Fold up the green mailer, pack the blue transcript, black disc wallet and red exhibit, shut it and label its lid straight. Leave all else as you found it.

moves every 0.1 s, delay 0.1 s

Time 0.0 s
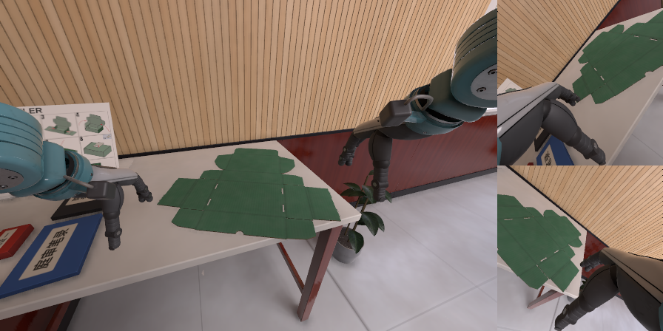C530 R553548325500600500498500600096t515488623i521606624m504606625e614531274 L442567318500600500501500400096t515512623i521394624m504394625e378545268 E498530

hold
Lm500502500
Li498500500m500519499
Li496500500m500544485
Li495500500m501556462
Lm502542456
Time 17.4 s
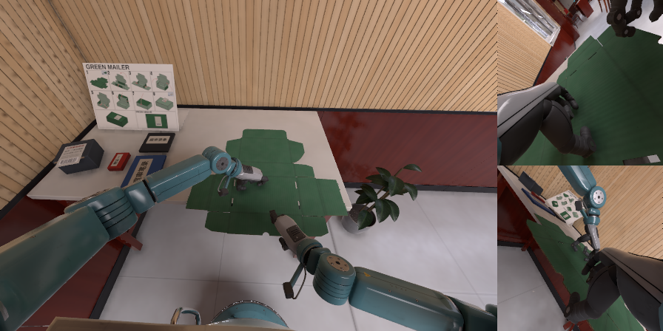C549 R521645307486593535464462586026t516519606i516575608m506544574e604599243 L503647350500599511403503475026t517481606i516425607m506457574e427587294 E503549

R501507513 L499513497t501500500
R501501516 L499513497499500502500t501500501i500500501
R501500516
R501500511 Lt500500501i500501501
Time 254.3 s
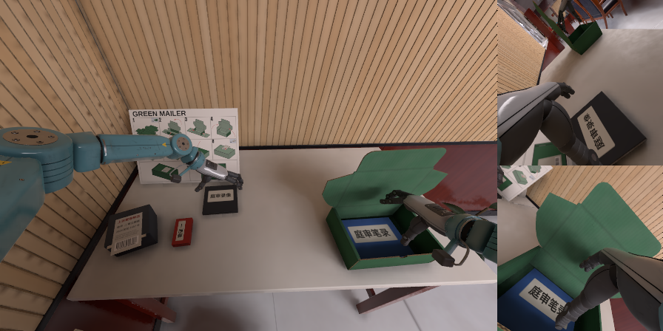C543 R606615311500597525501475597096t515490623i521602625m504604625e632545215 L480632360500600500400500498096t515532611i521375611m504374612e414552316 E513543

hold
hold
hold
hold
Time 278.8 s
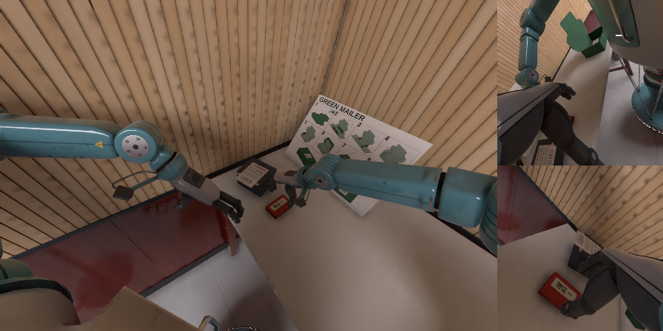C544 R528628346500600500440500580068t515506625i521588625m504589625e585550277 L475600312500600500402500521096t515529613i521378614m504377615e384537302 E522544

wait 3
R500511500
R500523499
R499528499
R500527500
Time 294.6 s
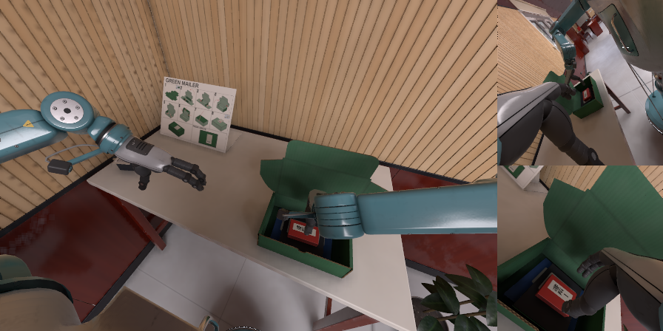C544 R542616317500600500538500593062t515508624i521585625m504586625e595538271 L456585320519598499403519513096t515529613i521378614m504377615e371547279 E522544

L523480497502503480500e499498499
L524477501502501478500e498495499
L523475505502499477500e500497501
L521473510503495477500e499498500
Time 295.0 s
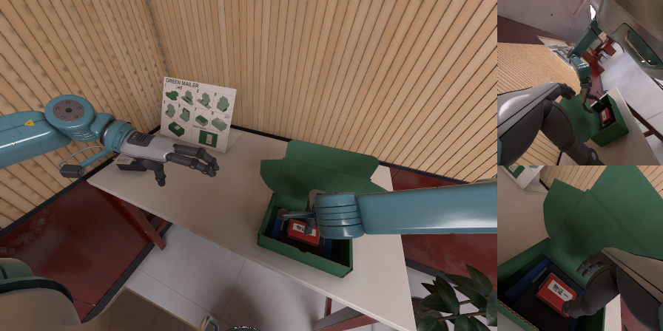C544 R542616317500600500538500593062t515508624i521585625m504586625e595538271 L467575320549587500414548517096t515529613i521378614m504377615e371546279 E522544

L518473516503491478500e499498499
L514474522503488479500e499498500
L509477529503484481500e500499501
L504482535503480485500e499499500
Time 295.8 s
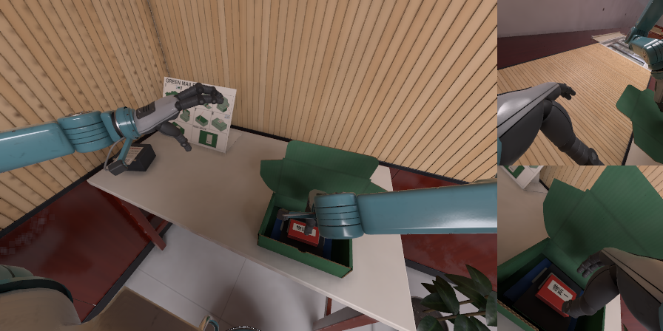C544 R542617318500600500538500593062t515508624i521585625m504586625e595538271 L473558347571558540441580488096t515529613i521378614m504377615e371545280 E522544

L476518535496476510500
L473523527494479515500e498498498
L472527517492484519500e498497498
L474531505490490522500e498498498
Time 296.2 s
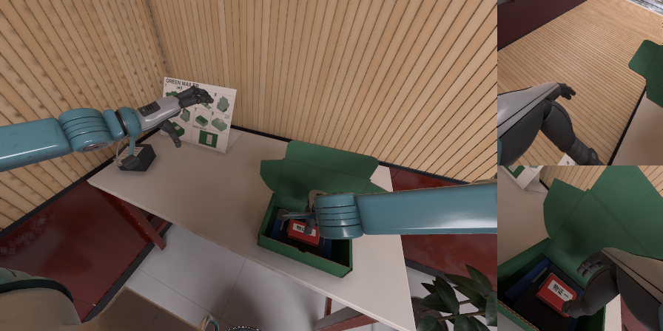C544 R542617317500600500538500593062t515508624i521585625m504586625e595538271 L462568361544571555436567463096t515529613i521378614m504377615e371544280 E522544

L477531495488496522500
L481531485486502522500
L485528478485507520500
L488524472485511518500
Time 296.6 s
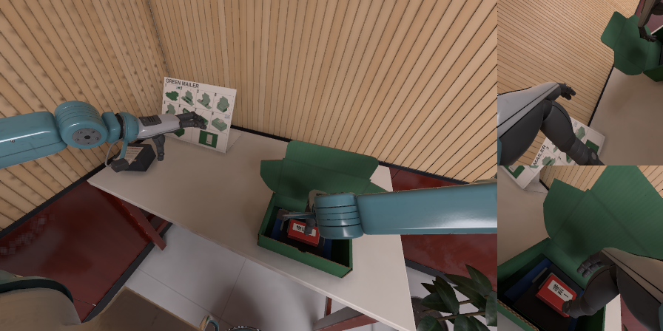C544 R542617318500600500538500593062t515508624i521585625m504586625e595538271 L452582357516590541420536452096t515529613i521378614m504377615e371542279 E522544

L491519467485514515500
L494514465486517512500
L497509465487518509500
L498505467488518507500
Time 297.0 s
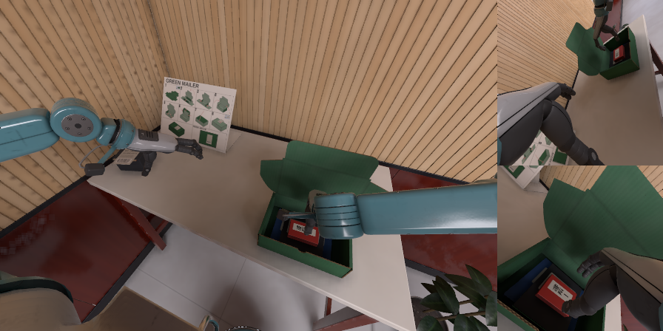C544 R542617318500600500538500593062t515508624i521585625m504586625e595538271 L448590342502598519406509467096t515529613i521378614m504377615e371542279 E522544

L499502469490518504500
L499499473491517502500
L499498477493514501500
L500498482495511500500
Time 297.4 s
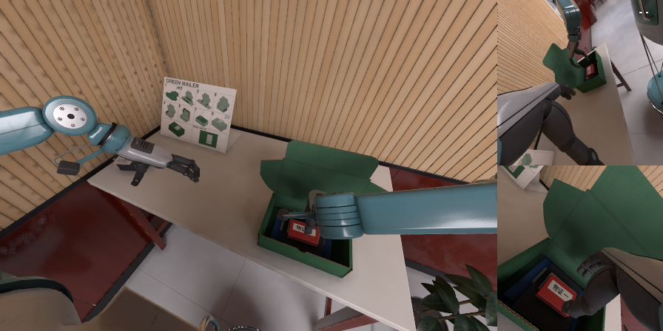C544 R542617318500600500538500593062t515508624i521585625m504586625e595538271 L447590329500600505400500492096t515529613i521378614m504377615e371541279 E522544

L500498487496509500500
L500498492497506500500
L500499496
hold
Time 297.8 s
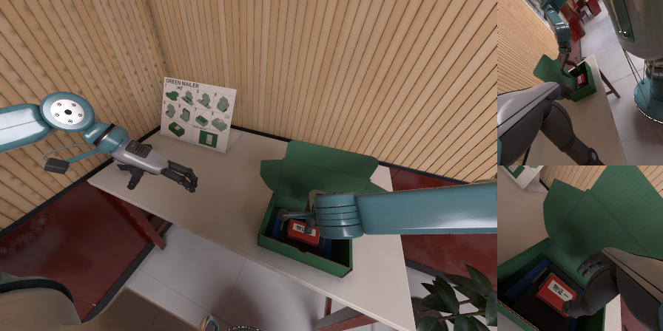C544 R542617318500600500538500593062t515508624i521585625m504586625e595538271 L447590323500600500400500504096t515529613i521378614m504377615e371541279 E522544

L500500500
hold
hold
B499496500
B495484500
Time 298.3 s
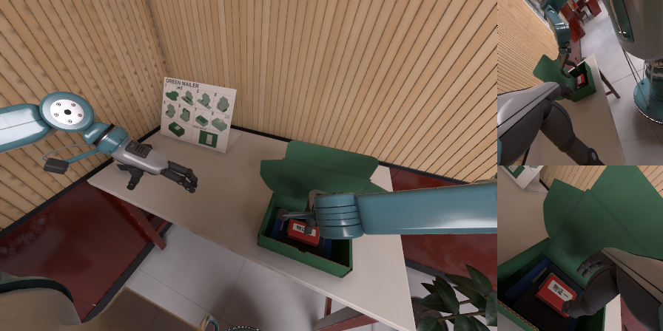C544 R542617317500600500538500593062t515508624i521585625m504586625e596538271 L447590323500600500400500503096t515529613i521378614m504377615e371541278 E522544

B491469500
B489460500
B490461499
B493472499
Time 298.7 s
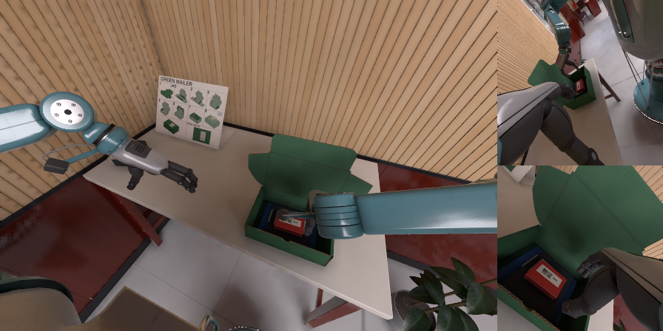C544 R542617318500600500538500593062t515508624i521585625m504586625e593538273 L446589323500600500400500503096t515529613i521378614m504377615e368541280 E522544

B497488500
hold
hold
hold
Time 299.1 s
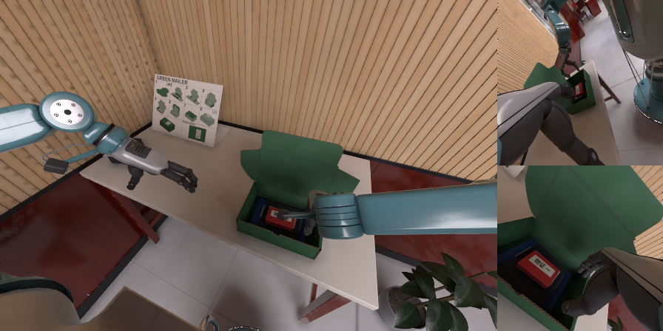C544 R542617317500600500537500593062t515508624i521585625m504586625e596538271 L447590323500600500400500503096t515529613i521378614m504377615e371541278 E522544

hold
hold
hold
hold
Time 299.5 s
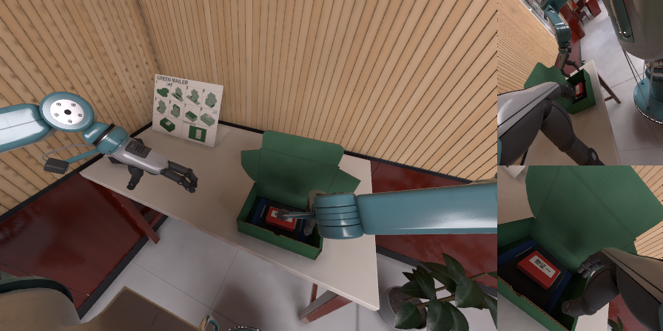C544 R542617318500600500538500593062t515508624i521585625m504586625e595538271 L447590323500600500400500503096t515529613i521378614m504377615e371541279 E522544

Lt500498502i500502502m500501500
Lt501494505i500507506m500505503
Lt501489508i500512509m500511507
Lt498486508i500513508m500513509
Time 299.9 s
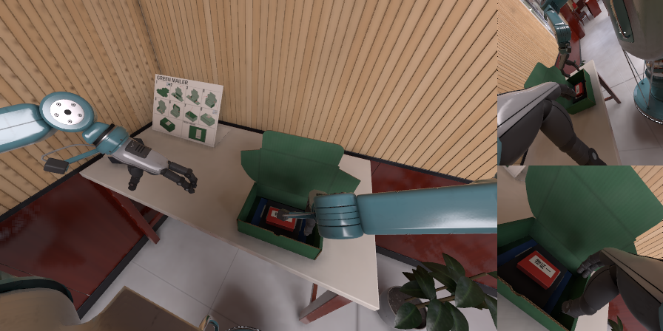C544 R542617318500600500538500593062t515508624i521585625m504586625e595538271 L447590323500600500400500503096t515525616i521381617m504380617e371541279 E522544

Lt500489505i500511505m500512507
hold
Lt501497501
hold
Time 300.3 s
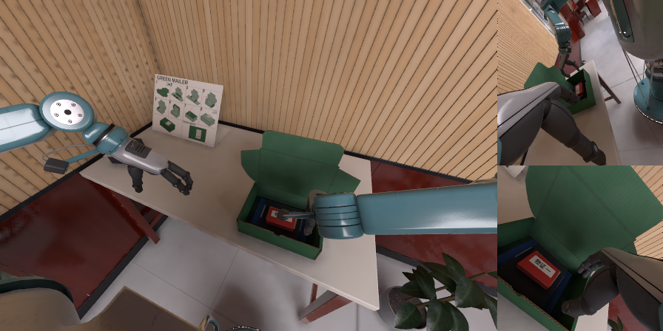C544 R542617318500600500538500593062t515508624i521585625m504586625e595538271 L446590323500600500400500503096t515513623i521395624m504393625e371541279 E522544

hold
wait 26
R496500504506498498500t500497500i500503500m500503500 L509511514499501495500t500492501i500507501m500503500
R492500508512496497500 L518522529498501491500t500487501i500513501m500509500
R491500510514495496500 L522527535497502489500t500484501i500516501m500513500
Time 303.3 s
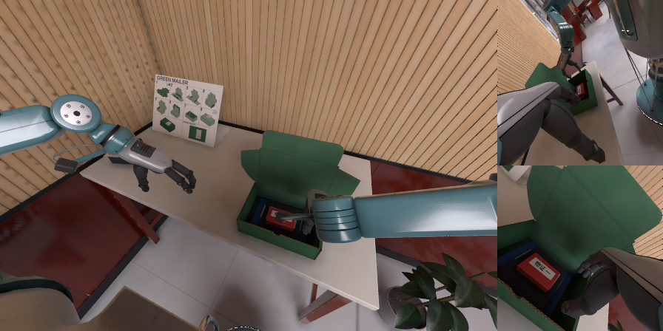C544 R541617319502600506535494593065t515507624i521587626m504587625e595539272 L449593328505600499400505504096t515508624i521399625m504395625e372542281 E522544

R491500510515495496500 L522527535498502489500t500487500i500514500m500513500
R490500509515495496500 L522526534498501489500t500487500i500513500m500512500
R490500509515494497500e495520502 L522526534498501489500t500487500i500513500m500512500
R491500509515494497500e499526499 L523525535498501489500t500486500i500513500m500512500
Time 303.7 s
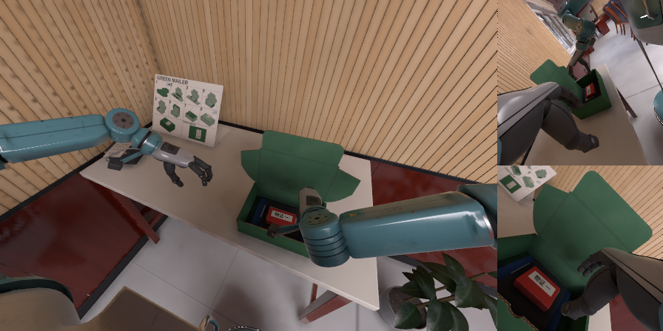C544 R536616325507595531526469591068t515505624i521588625m504588625e591545274 L461605344523597494403523506057t515489624i521419625m504413625e382546300 E522544

R492501509515495496500e499528498 L524522535498501490500t500489500i500505500m500512500
R492503510514496496500e496527498 L524518535498501491500t500497500i500505500m500512500
R492505511513496497500e496526497 L525516536498500492500t500498500m500505500
R493506511513495497500e497526496 L526513537498500493500t500498500m500504500e541530524
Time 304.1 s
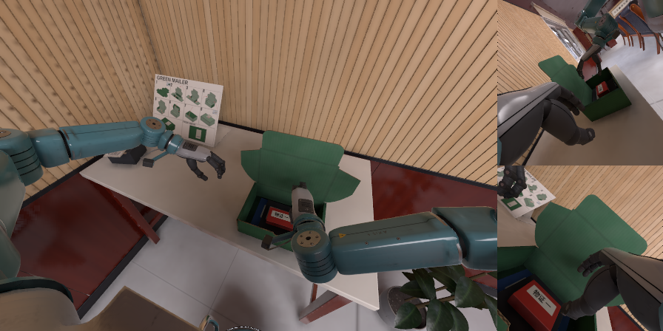C544 R533617330509586550518449584068t515505624i521588625m504588625e589557273 L472614359536593489407537506038t515480624i521427625m505427625e397555313 E522544

R494507510513495497500e497526495 L527510537498500494500t500496500i500502500m499500500e546534521
R496513511510497498500e498527492 L526507535497499495500t500499500i500501500m500502500e551528519
R499519512506498499500e498529490 L525503533498499496500t500496500i500503500e557518518
R502518510504498499500e500524490 L524501520499499498500t500501500i500500501m500501500e543510512
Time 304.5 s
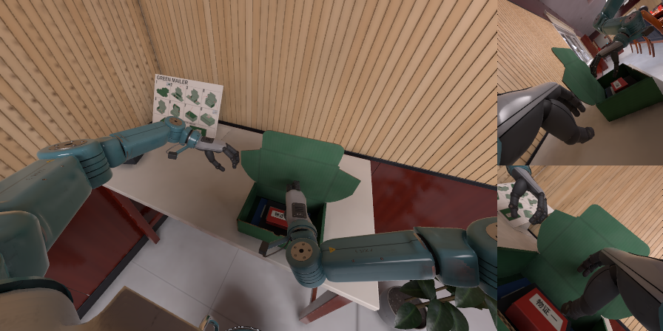C544 R531621334509578562512438577068t515505624i521588625m504588625e588565271 L483616372543589486411544505034t515477624i521429625m504428625e413565320 E522544

R503512507e501516492 L523500502i500499500e514505504
R502508504e501511494 L520499491
R501506503e500510495 L518500487500500500500
R502508503e500510495 L514500490
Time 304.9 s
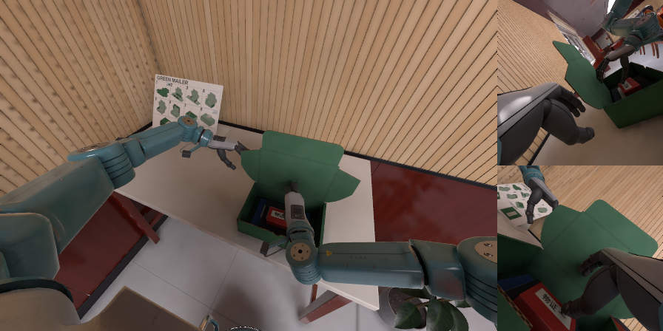C544 R532626338509576564510435576066t515507624i521588625m504588625e588574268 L494617372544588485411545504035t515478624i521429625m504428625e423569322 E522544

R502510505e499510495
R502510504e499509496
Rt500493500
R502508502t500490500
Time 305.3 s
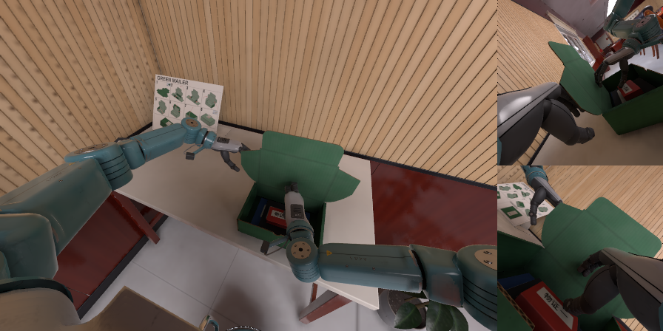C544 R532627339509577564510436576061t515513624i521588625m504588625e589576267 L495616371544588485411546504035t515478624i521428625m504428625e422569322 E522544

Rt500488500
Rt500487500
Rt500485500
Rt500484500
Rt500483499 L501501502
Rt500482499
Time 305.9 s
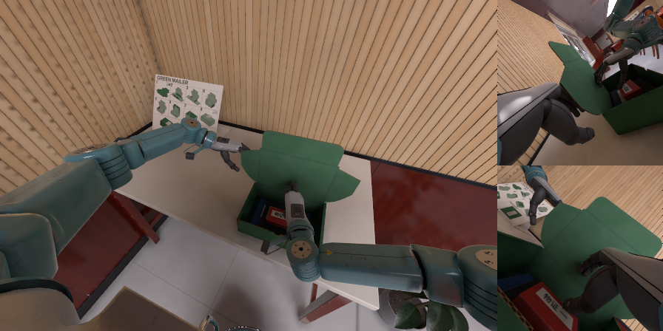C544 R532626339508576564510436576062t515512625i521588625m504588625e589576267 L495616371545588485411546504035t515478624i521428625m504428625e422569322 E522544

Rt500481498 L501501502
Rt500480498
Rt500480498
Rt500479498 L498500499
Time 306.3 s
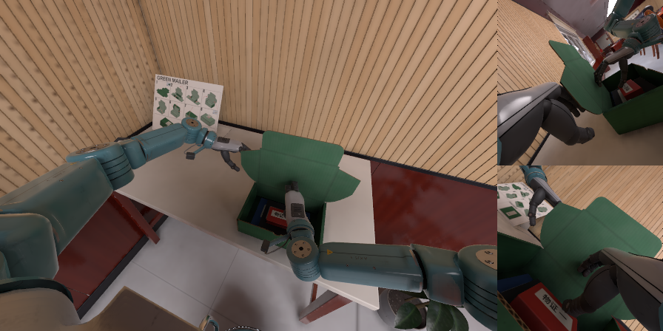C544 R532626339509576564510435576064t516510624i521588625m504588625e589576267 L495617371545588485411546504035t515478624i521428625m504428625e423569322 E522544

L492501491
Rt500478497 L486501483501500501500
Rt500477497 L488500477505501501500
L494500474508503501500
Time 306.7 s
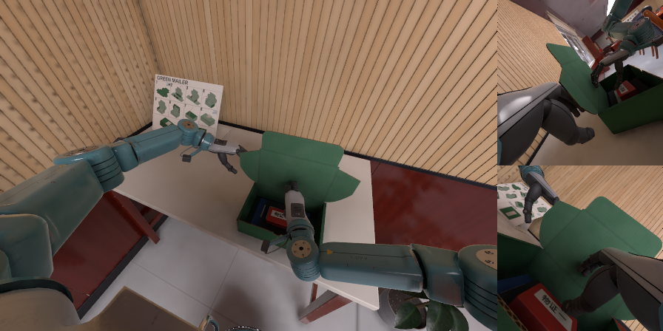C544 R532626339508576564510435575064t516509625i521588625m504587625e589576266 L492617367544589486411545504035t515478624i521428625m504428625e416569320 E522544

Rt500478496 L501500472510504502500i501501500
Rm500503501 L508500473511504502500
L516500476511504502500i501501500e488493495
Rt500480496m500503500 L521500480512504502500e496493500
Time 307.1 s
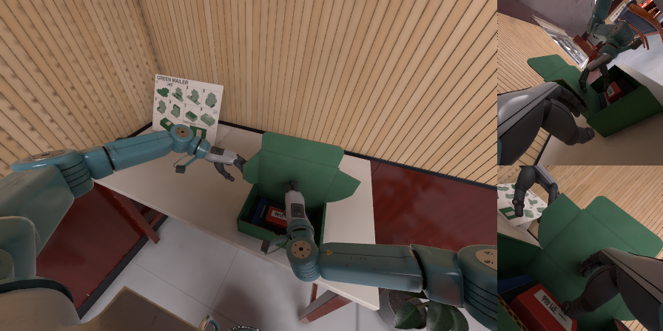C544 R533626339509576565510435575065t515508624i521588625m504587625e589576266 L492617355541591498410541515034t515478624i521430625m504428625e403566314 E522544

Rt500481496m500503500 L525499486513503503500
Rt501484497 L528499492513503503500i500499500
Rt501486498 L529499498509502502500
Rt501486498 L528499505504501501500
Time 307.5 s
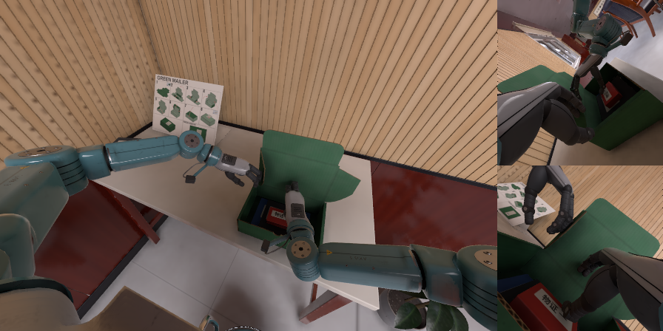C544 R533626339509576565510435575066t516508622i521588625m504589625e589576266 L501616350538592512409534525033t515478624i521429625m504430625e404565315 E522544

Rm500499500 L525500513m500497501
L520500516
L511500511m500497501
Rt500485499 Lm500497501
